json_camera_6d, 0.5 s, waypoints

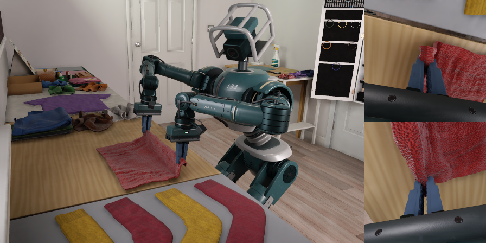R -159 38 1445, -11 96 25, -88 2 -47, 7. L -5 134 1157, -10 97 23, -89 2 -46, 6. Base. Camera 1337, 1 -95 -30
{"right": {"position": [-0.159, 0.038, 1.445], "rotation": [0.453, 0.270, -0.849, -0.884, 0.017, -0.466], "gripper": 0.007}, "left": {"position": [-0.005, 0.134, 1.157], "rotation": [0.455, 0.249, -0.855, -0.885, 0.023, -0.464], "gripper": 0.006}, "base": [0.000, 0.000, 0.000]}

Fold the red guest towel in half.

{"right": {"position": [-0.183, 0.010, 1.426], "rotation": [0.453, 0.274, -0.849, -0.888, 0.056, -0.456], "gripper": 0.007}, "left": {"position": [-0.028, 0.108, 1.136], "rotation": [0.454, 0.245, -0.857, -0.889, 0.062, -0.453], "gripper": 0.007}, "base": [0.000, 0.000, 0.000]}
